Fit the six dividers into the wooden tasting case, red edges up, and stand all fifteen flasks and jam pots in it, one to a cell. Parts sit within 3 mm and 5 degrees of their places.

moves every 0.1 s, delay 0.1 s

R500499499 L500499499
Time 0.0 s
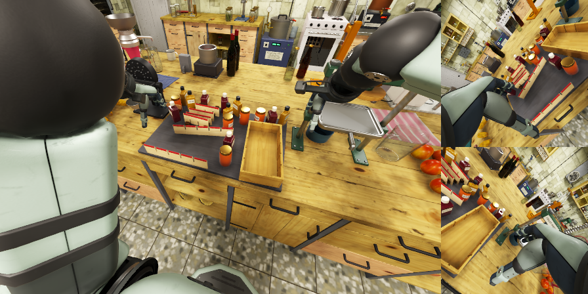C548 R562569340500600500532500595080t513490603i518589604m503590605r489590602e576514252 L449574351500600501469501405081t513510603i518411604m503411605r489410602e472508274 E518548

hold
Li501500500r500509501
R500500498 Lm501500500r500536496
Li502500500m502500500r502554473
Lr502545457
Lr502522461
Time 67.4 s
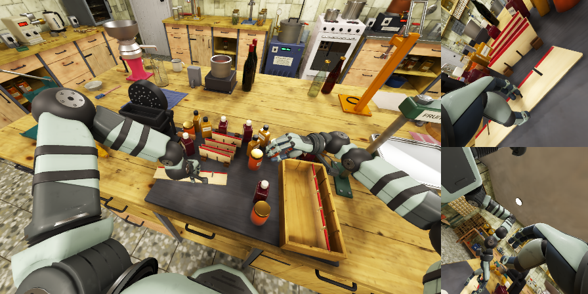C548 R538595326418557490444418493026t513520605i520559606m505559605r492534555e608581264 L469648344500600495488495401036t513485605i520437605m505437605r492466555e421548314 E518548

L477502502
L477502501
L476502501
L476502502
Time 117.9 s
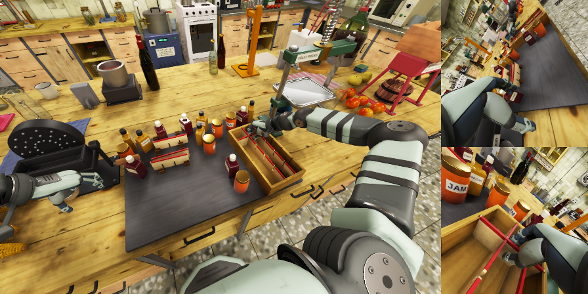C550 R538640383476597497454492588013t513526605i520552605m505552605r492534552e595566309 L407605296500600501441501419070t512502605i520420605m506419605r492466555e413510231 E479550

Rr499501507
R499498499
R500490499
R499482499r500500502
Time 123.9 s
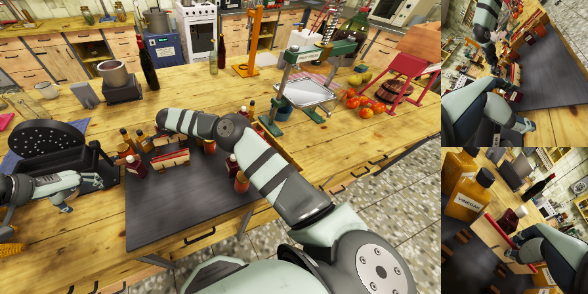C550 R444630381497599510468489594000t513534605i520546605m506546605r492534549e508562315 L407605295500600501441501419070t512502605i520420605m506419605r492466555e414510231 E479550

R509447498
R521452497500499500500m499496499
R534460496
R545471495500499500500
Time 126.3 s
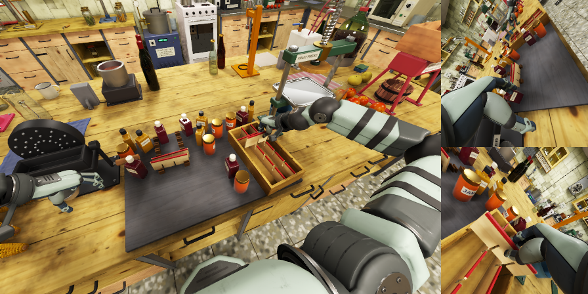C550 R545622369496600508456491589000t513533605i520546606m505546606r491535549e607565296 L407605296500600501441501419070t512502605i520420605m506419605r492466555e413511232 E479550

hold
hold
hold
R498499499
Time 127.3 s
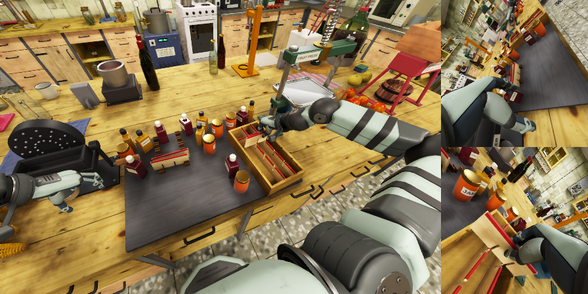C550 R544622369496600509456490589000t513533605i520546606m505546606r491535549e607565296 L407605296500600501441501419070t512502605i520420605m506419605r492466555e413510232 E479550

R499502499501500498500t502508498m500496498
R499504498502500497500
R499505498502499497500
R500505498
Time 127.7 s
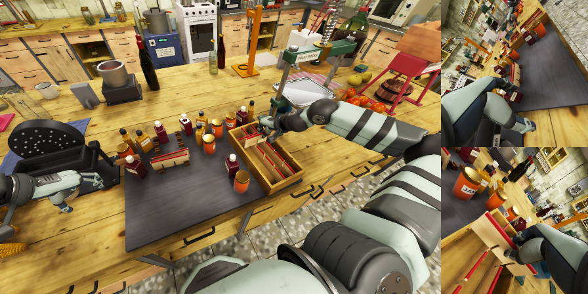C550 R544624369499599511455490589000t513533605i520546606m506545605r491535549e606564297 L407605296500600501441501419070t512502605i520420605m506419605r492466555e413510232 E479550

R500505498
R500505499
R500504499
R500502499
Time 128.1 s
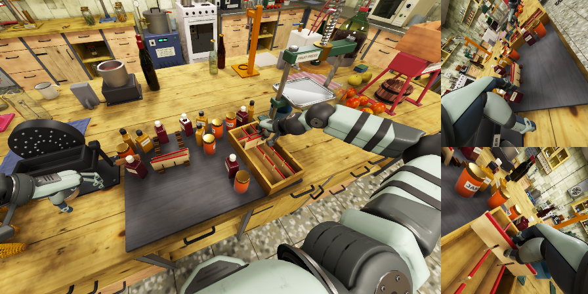C550 R544626369500599511455490589000t513533605i520546606m506546605r491535549e606565297 L407605296500600501441501419070t512502605i520420605m506419605r492466555e413510232 E479550

hold
hold
R500502499499500500500
R500505499t502512496i498494498m499495497
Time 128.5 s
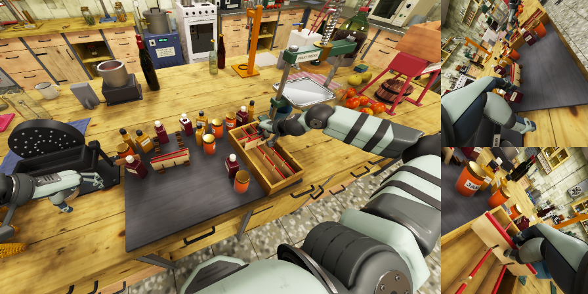C550 R544627369500599511455490589000t513533605i520546606m506546605r491535549e606565297 L407605296500600501441501419070t512502605i520420605m506419605r492466555e413510232 E479550

R499509499t502513495i498494497m499494497r500501499
R499513499
R500515499t502513495
R500514499r500500499
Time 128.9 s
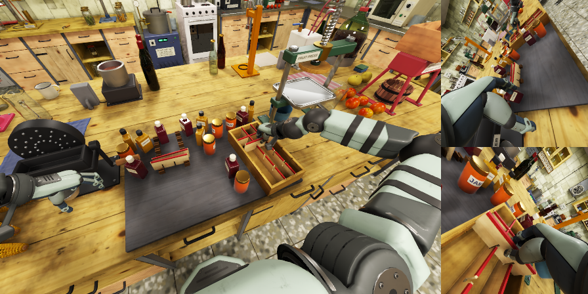C550 R544634369500599510455491589000t513534605i520546605m505546605r491536548e605566298 L407605296500600501441501419070t512502605i520420605m506419605r492466555e413510232 E479550

R500514499
R500514499t501509497i499495499m500495498e497505505
R500512499t500503499i500498499m500498499e498504503
R500508499t500499500i500500499m500501500r500500501e498503503
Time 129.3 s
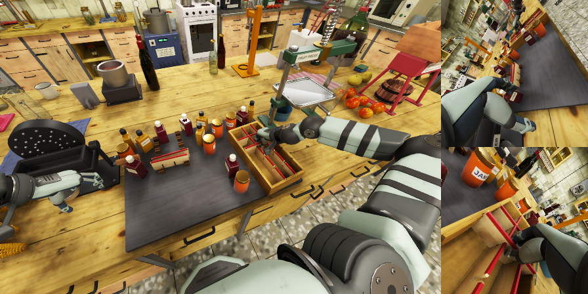C550 R544639369500599510455491589000t513533605i520546606m505546606r491536547e605568299 L407605296500600501441501419070t512502605i520420605m506419605r492466555e413510231 E479550

R499503499i500501500e498502503
Ri500501500m500501500
Rt500499500i500502500m500501500
Rt500497500i500503500m500503500
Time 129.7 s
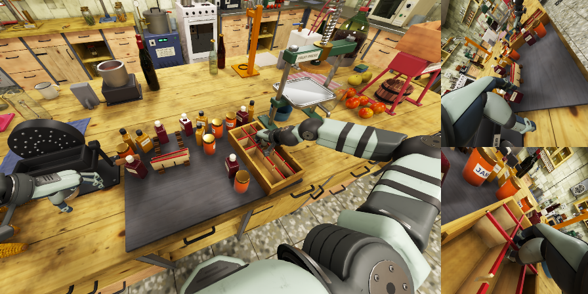C550 R544640369500599510455491589003t513532605i520548605m505547606r491536548e605568299 L407604296500600501441501419070t512502605i520420605m506419605r492466555e413510231 E479550

Rt500493500i500505500m500505500r500499502
Rt500495500r500499504
Rr500499505
R500498498r501499504
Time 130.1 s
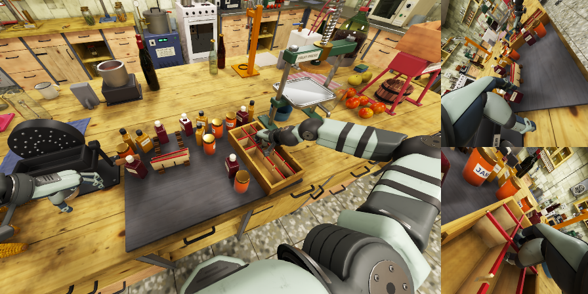C550 R544640369500599510455491589013t513526605i520552605m505552606r491535552e605568299 L407604296500600501441501419070t512502605i520420605m506419605r492466555e413510231 E479550

R500490498r501499503
R500481499r500499502
R497476499r500500502
R493475498499500501500t500502500i500498500m500498500
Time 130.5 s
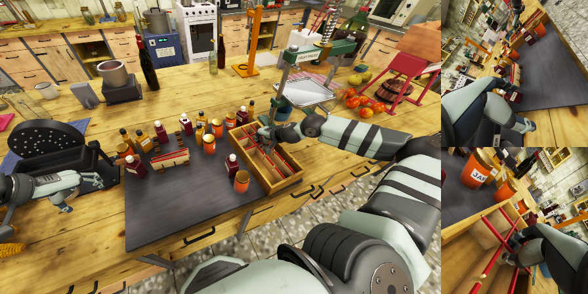C550 R543632369499599510455491589013t513526605i520552605m505552606r492534555e605567298 L407604296500600501441501419070t512502605i520420605m506419605r492466555e413510231 E479550

R480478497498500502500t500505499m500497499
R465483495496501503500t500509497i499496499m500496498r500500498
R454487494495501505500t500501500i500499500m500499500r500499500
R448490494495501506500m500501500r500500501
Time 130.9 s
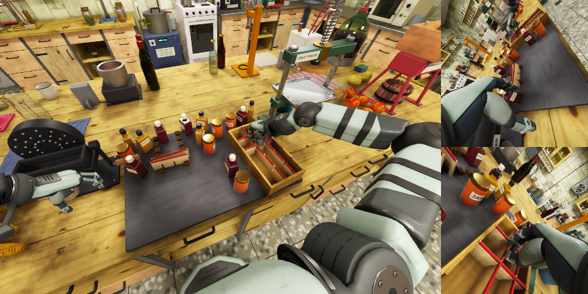C550 R527625367493600504457493590005t513531604i520550605m505549605r492533555e598559305 L407605296500600501441501419070t512502605i520420605m506419605r492466555e413510231 E479550

R446492493494501506500t500496501r500500501
R446493492494501506500m500501500e463488524
R446494492495501506500
R446496493495501506500
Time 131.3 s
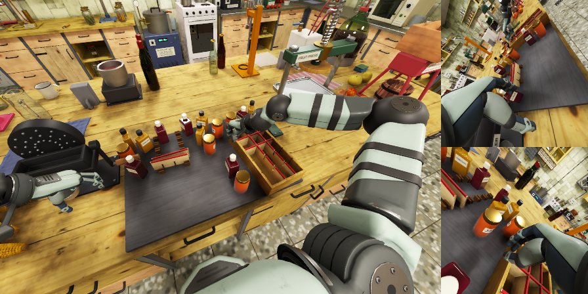C550 R506623365486599497458497591009t513528604i520550605m505550605r492534556e582553315 L407604296500600501441501419070t512502605i520420605m506419605r492466555e413510231 E479550

R446497493494501506500
R446498493494501507500
R446500493495501507500
R447501493495501506500e458505512
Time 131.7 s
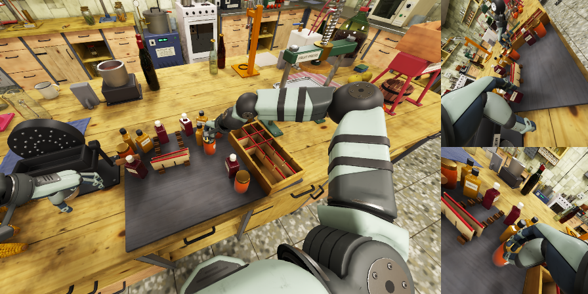C550 R482622362476597489460501592009t513528604i520550605m505550605r492534556e564551322 L407604295500600501441501419070t512502605i520420605m506419605r492466555e414510231 E479550

R447502493495501506500e458509510
R448504493495501506500e458512508
R450508493495501506500
R454511494495501506500
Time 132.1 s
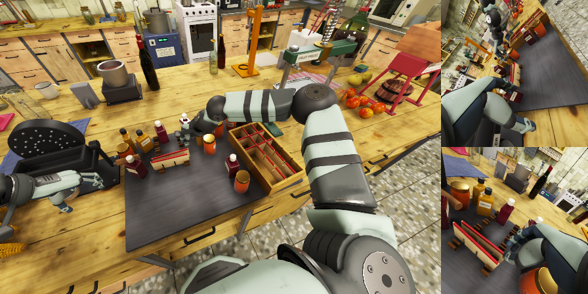C550 R456626359467592481461505592009t513528604i520550605m505550605r492534556e546555325 L407605295500600501441501419070t512502605i520420605m506419605r492466555e414510231 E479550

R468513496497500504500
R483512497499500502500
R494507498
R500502499500500501500
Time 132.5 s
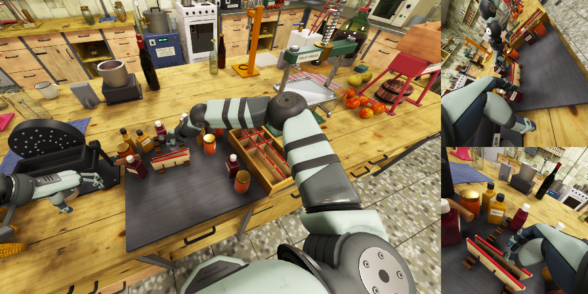C550 R448630358464591479461506592009t513528604i520550605m505550605r492534556e538560326 L407605295500600501441501419070t512502605i520420605m506419605r492466555e414510231 E479550

hold
hold
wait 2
R502499499
R503499500
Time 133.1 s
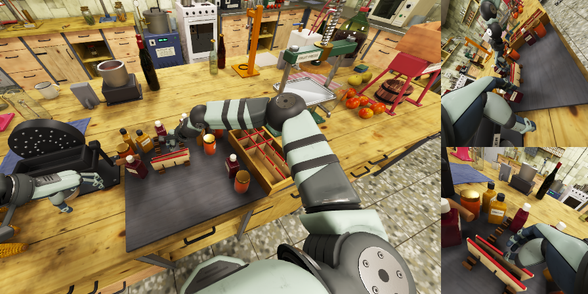C550 R449630358464591479461506592009t513528604i520550605m505550605r492534556e538560326 L407605295500600501441501419070t512502605i520420605m506419605r492466555e414510231 E479550

hold
hold
R501500499
hold
R501502499
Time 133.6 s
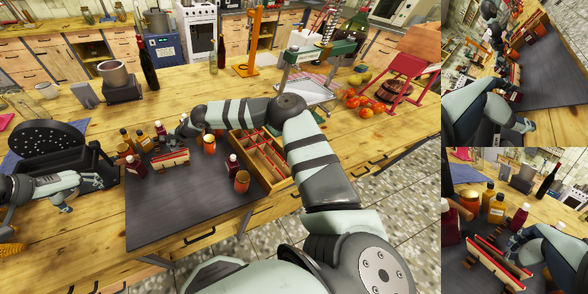C550 R449630359464591479461506592009t513528604i520550605m505550605r492534556e538560326 L407605295500600501441501419070t512502605i520420605m506419605r492466555e414510231 E479550

R500507499
R500511499
R501512499
R501512499
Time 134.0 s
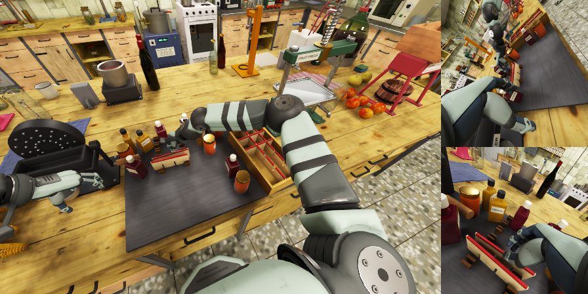C550 R449634359464591479461506592009t513528604i520550605m505550605r492534556e537562326 L407605295500600501441501419070t512502605i520420605m506419605r492466555e414510231 E479550

R501511499
R501509499t500503500i500496500m500497500
R501506499t500504500i500495500m500496500
Rt500504500i500494500m500496500
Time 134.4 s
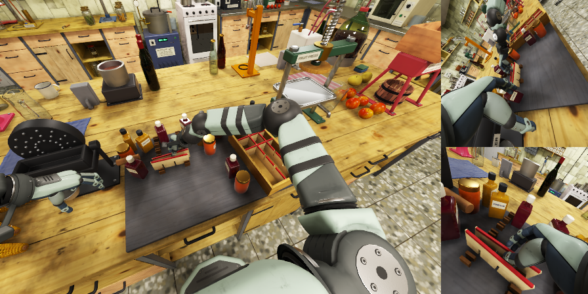C550 R449638359464591479461506592007t513529604i520549606m505549605r492534556e537565327 L407605295500600501441501419070t512502605i520420605m506419605r492466555e414510231 E479550

Rt500504500i500494500m500495500
Rt500499500i500498500m500496500
Rt500501500i499498499
Rt500506498i498496498m500499499
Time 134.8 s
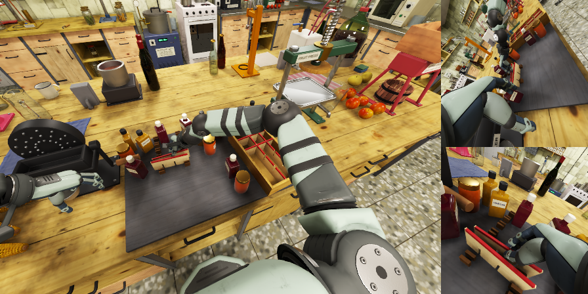C550 R449639359464591479461506592002t513530605i521544606m505545606r492534556e537565327 L407605295500600501441501419070t512502605i520420605m506419605r492466555e414510231 E479550

Rt501512496i499497498m500499498r500500498
Rt502516494i499497498m500498498
Rt502515495r500500497
Rt501513495i499496498
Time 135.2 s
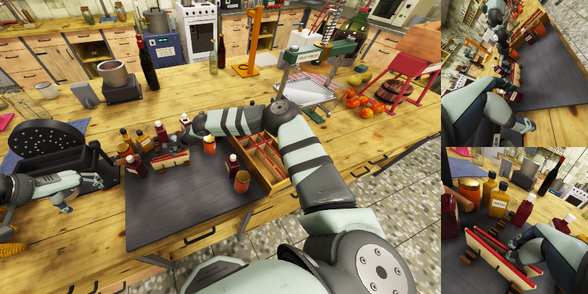C550 R449639359464591479461506592000t513531604i519543606m505544604r492534553e537565327 L407605295500600501441501419070t512502605i520420605m506419605r492466555e414510231 E479550

Rt501512496r500500498
Rr500500498
Le493503495
Ri499496498r500500498 Le483507484
Le475511477
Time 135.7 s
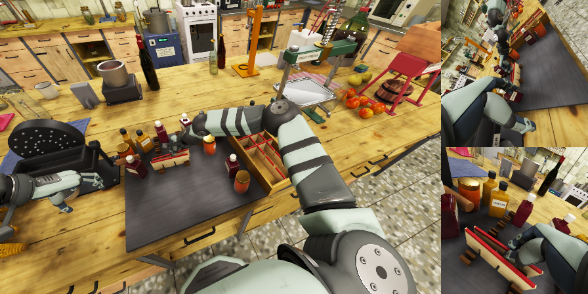C550 R449639359464591479461506592000t512531605i520543606m505544604r492534551e537565326 L407605295500600501441501419070t512502605i520420605m506419605r492466555e410511227 E479550

Rr500500498 Le473514476
Le473517478
Le474520481
Rr500501499 Le475522484
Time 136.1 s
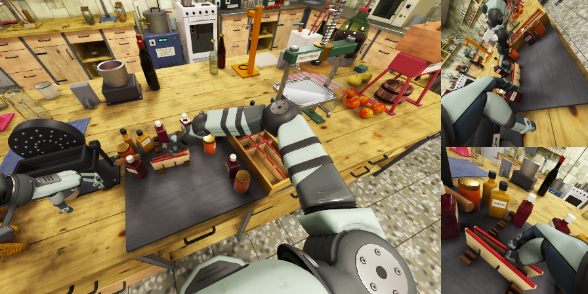C550 R449639359464591479461506592000t512531605i520543606m505544604r492534549e537565327 L407605295500600501441501419070t512502605i520420605m506419605r492466555e399519217 E479550

Le475525486
L501499499500500501500e476527488
Le478528492
Ri499497498r500501499 Le480528495
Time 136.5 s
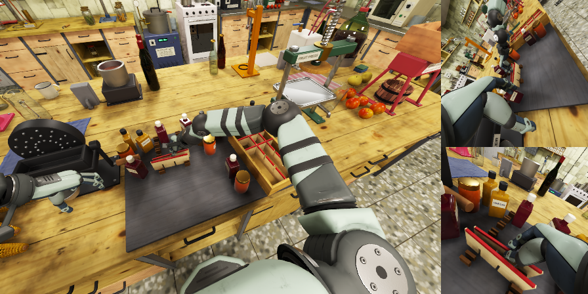C550 R449639359464591479461506592000t512531605i520543606m505544604r492535548e537565327 L407605295500600501441501419070t512502605i520420605m506419605r492466555e389530211 E479550

Le482528497
L501500500e484528500
Le485527501
Rt502513495 L501499499e488525503
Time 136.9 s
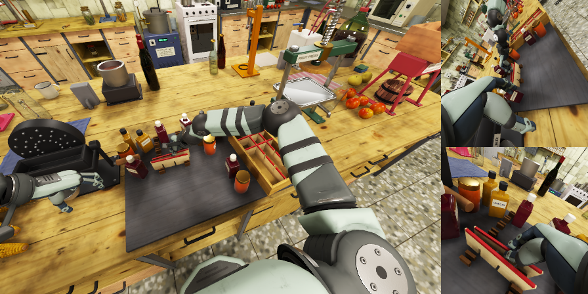C550 R449638359464591479461506592000t512531605i519543606m505544604r492536547e537565327 L407605296500600501441501419070t512502605i520420605m506419605r492466555e381543209 E479550

Le490522504
Le492520505
Le493519506
Le494517506
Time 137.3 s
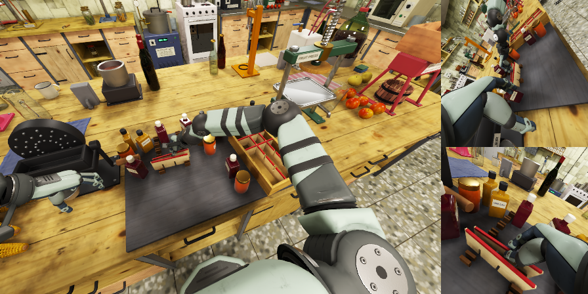C550 R449639359464591479461506592000t512531604i519543606m505544604r492536547e537565327 L407605295500600501441501419070t512502605i520420605m506419605r492466555e377552210 E479550

Le495516506
Le496514506
Le497512506
hold
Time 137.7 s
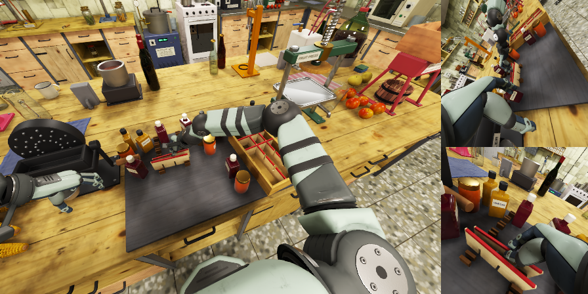C550 R449639359464591479461506592000t512531604i519543606m505544604r492536547e537565327 L407605295500600501441501419070t512502605i520420605m506419605r492466555e375559212 E479550

hold
hold
R502490499t501511497i500497499m500499500
R501480499i500498499
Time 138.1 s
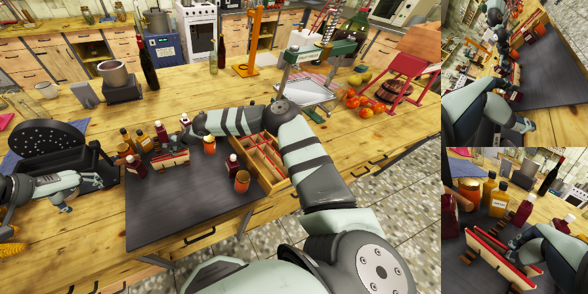C550 R449638359464591479461506592000t512531604i519543606m505544604r492536547e537564326 L407605295500600501441501419070t512502605i520420605m506419605r492466555e375559212 E479550

R501467499t501510497
R502459499t501509497m500499500
R507461499i500499499m499498499e508482497
R514468499
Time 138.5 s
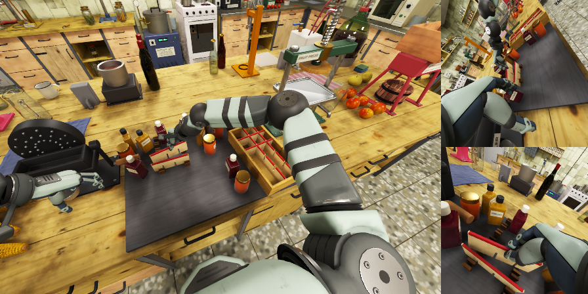C550 R449624358464591479461506592000t512532604i520543606m506546606r492536547e540555325 L407605295500600501441501419070t512502605i520420605m506419605r492466555e375559212 E479550

R529473500r500500501
R542475499
R550478498501499501500t502508498
R554482498
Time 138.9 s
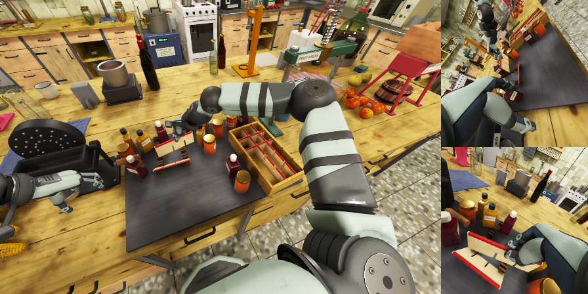C550 R466611358463591480461505592000t512532604i520543606m505546605r492536548e557549323 L407605295500600501441501419070t512502605i520420605m506419605r492466555e375559212 E479550

R554485498501499501500
R554486498e550504485
R554488498501499500500
R555490499502499500500
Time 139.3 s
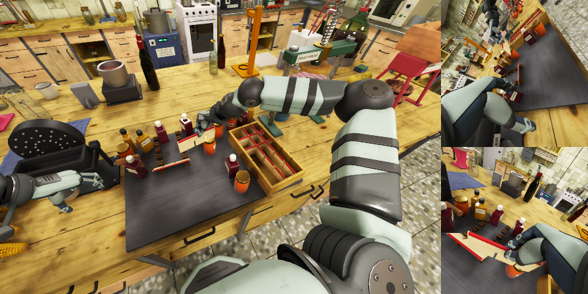C550 R486606357463591480460504592000t512532605i520543606m505546605r492536548e579550316 L407605295500600501441501419070t512502605i520420605m506419605r492466555e375559212 E479550

R555491498
R556494498501500500500
R555495498501499501500
R555498498
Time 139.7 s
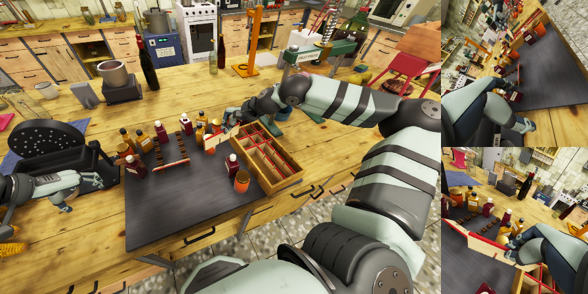C550 R510602357462591482459501591000t512532605i520543606m505546605r492536548e598556304 L407604295500600501441501419070t512502605i520420605m506419605r492466555e375559212 E479550

R555500498501499500500
R555504498
R554509498501499500500
R551514498501499501500
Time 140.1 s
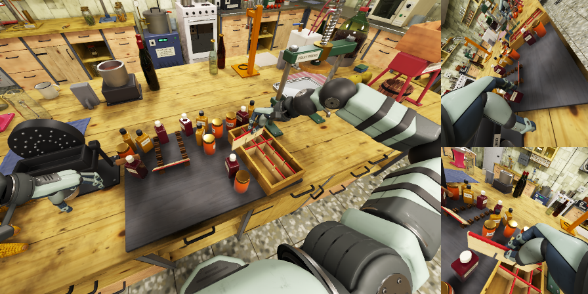C550 R534604356461590482458500591000t512532605i520543606m505546605r492536548e610567291 L407605296500600501441501419070t512502605i520420605m506419605r492466555e375559212 E479550

R544523498
R534531498501500500500
R519529499
R507521499
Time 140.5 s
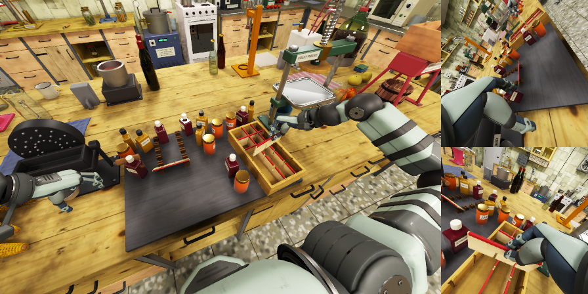C550 R551615355460590483457498590000t512532605i520543606m505546605r492536548e614577283 L407604296500600501441501419070t512502605i520420605m506419605r492466555e375559212 E479550

R501511499
Rt503508497i500500499m500497498
hold
L500499499
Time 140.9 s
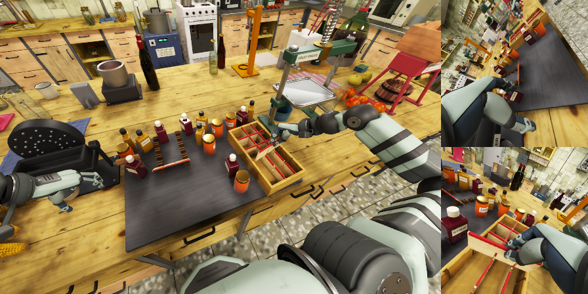C550 R552619355460590483457498590000t512532604i520543606m505546605r492536548e615578283 L407605296500600501441501419070t512502605i520420605m506419605r492466555e375559212 E479550

hold
hold
R499499499
hold
hold
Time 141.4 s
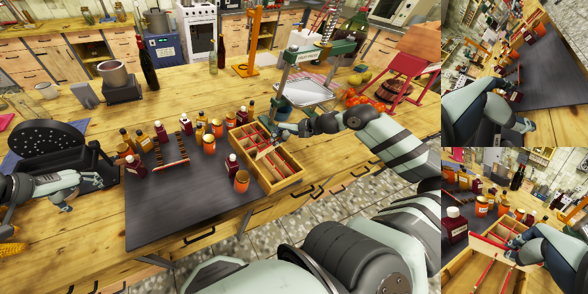C550 R551619355460590484457498590000t512532604i520543606m505546605r492536548e615578283 L407604296500600501441501419070t512502605i520420605m506419605r492466555e375559213 E479550

hold
R500499499499502500500
R500500499498506500500
R499501499497509499500
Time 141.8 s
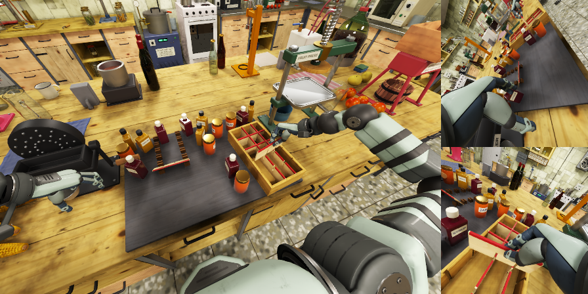C550 R551619355460590484461499592000t512532604i520543606m505546605r492536548e615578283 L407604296500600501441501419070t512502605i520420605m506419605r492466555e375559212 E479550

R499501499497510499500
R500501499498507499500
R501503499499503500500
R500505499500501500500
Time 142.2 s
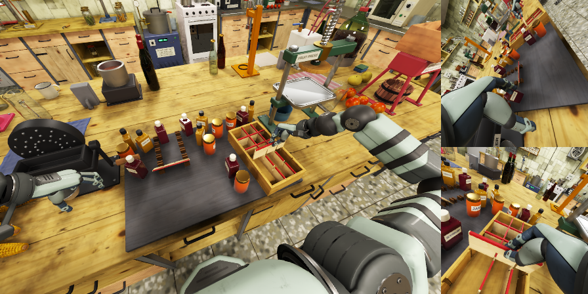C550 R551620356459590485471503596000t512532604i520543606m505546605r492536548e615578283 L407604296500600501441501419070t512502605i520420605m506419605r492466555e375559213 E479550

R500505499
R500505499
R500505499
R500503499
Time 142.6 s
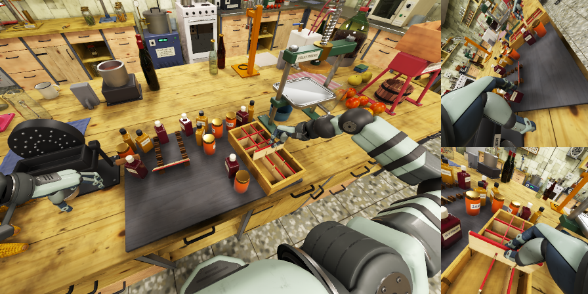C550 R551623356459590485471503596000t512532604i520543606m505546605r492536548e615578282 L407604296500600501441501419070t512502605i520420605m506419605r492466555e375559213 E479550

R500501498
hold
hold
R500500499
R500502499t503512496i499498499m500496498
